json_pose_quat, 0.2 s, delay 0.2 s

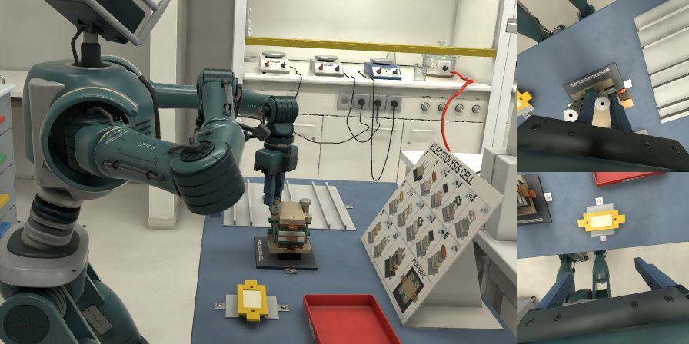R 254 -201 217, -1 0 -100, 0 -100 0, 110. L 423 68 124, -3 1 -100, 70 72 -1, 25. Base. Camera 128 -1343 619, 17 94 -29, 99 -16 5
{"right": {"position": [0.254, -0.201, 0.217], "rotation": [0.002, 1.000, 0.000, -0.004], "gripper": 0.110}, "left": {"position": [0.423, 0.068, 0.124], "rotation": [0.016, -0.376, -0.927, -0.001], "gripper": 0.025}, "base": [0.000, 0.000, 0.000]}

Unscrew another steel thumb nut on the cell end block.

{"right": {"position": [0.256, -0.202, 0.216], "rotation": [0.001, 1.000, -0.001, -0.004]}, "left": {"position": [0.430, 0.063, 0.124], "rotation": [0.003, 0.099, -0.995, -0.001], "gripper": 0.000}}
